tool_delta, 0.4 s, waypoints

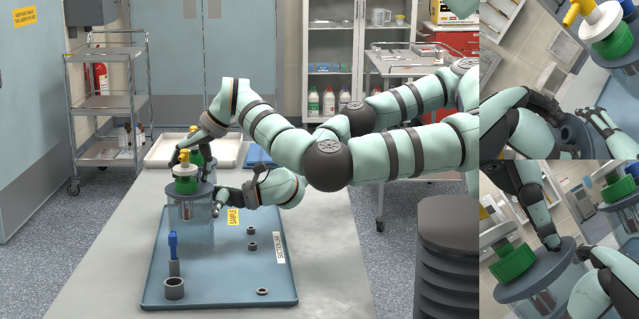R -111 515 1280, -75 21 -63, -64 0 77, 81, tips 13 -28 91, 18 107 92, 3 108 93. L -110 456 1313, -2 100 -8, 96 0 -27, 35, tips 13 -15 104, 18 -63 105, 3 -64 105. Base. Camera 620, -1 30 95, 100 2 0

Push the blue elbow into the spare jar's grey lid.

R499501500t500504504i500494504m500495504 L500499500500500500488t500491500i500508500m500508500 B500500500
